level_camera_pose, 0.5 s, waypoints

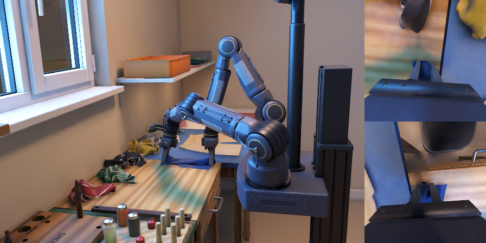R 118 571 1601, 0 100 0, -25 0 -97, 24. L -109 572 1658, -25 96 7, 25 0 97, 24. Base. Camera 1353, -1 23 97, 100 4 0
R530643650500600500475500403024 L473643665475596507525500597024 B500500500

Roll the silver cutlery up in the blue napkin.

R531626651501600500475501403027 L475628658475597507518498598028
